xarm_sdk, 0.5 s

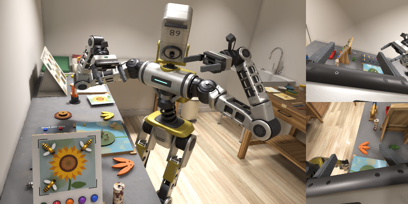R 335 -110 339, 20 75 -63, 97 -25 2, 110. L 274 226 484, 84 -53 -15, -53 -85 0, 110. Base. Camera 1022 546 660, -78 -49 -39, -57 81 12
right.set_servo_cartesian([335.4, -109.6, 339.3, 178.5, -50.6, 76.8])
right.set_gripper_position(850)
left.set_servo_cartesian([273.6, 226.5, 484.3, 179.7, -81.3, -31.9])
left.set_gripper_position(850)
base.move(0.0, 0.0, 0.0)

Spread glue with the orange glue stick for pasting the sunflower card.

right.set_servo_cartesian([334.6, -110.0, 339.3, 178.5, -50.6, 76.8])
left.set_servo_cartesian([273.4, 226.5, 484.3, 179.8, -81.3, -31.9])
base.move(0.0, 0.0, -18.1)
